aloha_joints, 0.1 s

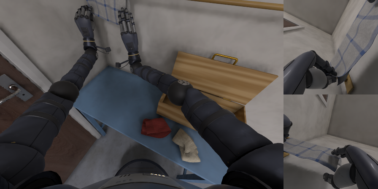R joints 71 -11 -86 27 -99 -78 137, 740 81 406, 88 8 47, -48 20 86, 65, tips 17 34 125, 21 109 123, 4 118 124, -13 117 118, -30 110 98. L joints 67 13 -38 24 39 67 1, 811 267 445, 90 -5 44, 44 -2 -90, 0, tips 14 -42 125, 22 -53 126, 4 -51 125, -13 -47 122, -28 -49 110. Torso joints 671. Base. Head 0 52. Camera 125 0 615, 61 0 -79, 0 -100 0
[1.177, 0.233, -0.668, 0.425, 0.688, 1.168, 0.019, 0.00, 0.014, -0.042, 0.125, 0.022, -0.053, 0.126, 0.004, -0.051, 0.125, -0.013, -0.047, 0.122, -0.028, -0.049, 0.110, 1.232, -0.192, -1.501, 0.466, -1.723, -1.355, 2.394, 0.67, 0.017, 0.034, 0.125, 0.021, 0.109, 0.123, 0.004, 0.118, 0.124, -0.013, 0.117, 0.118, -0.030, 0.110, 0.098, 0.671, 0.000, 0.000, 0.000, 0.000, 0.909]

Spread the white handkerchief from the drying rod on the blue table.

[1.177, 0.233, -0.668, 0.424, 0.688, 1.168, 0.019, 0.00, 0.016, -0.060, 0.119, 0.020, -0.042, 0.122, 0.005, -0.046, 0.123, -0.013, -0.047, 0.122, -0.027, -0.050, 0.109, 1.237, -0.184, -1.498, 0.483, -1.720, -1.347, 2.384, 0.67, 0.017, 0.034, 0.125, 0.021, 0.113, 0.121, 0.004, 0.118, 0.124, -0.013, 0.117, 0.118, -0.031, 0.110, 0.098, 0.671, 0.000, 0.000, 0.000, 0.000, 0.909]
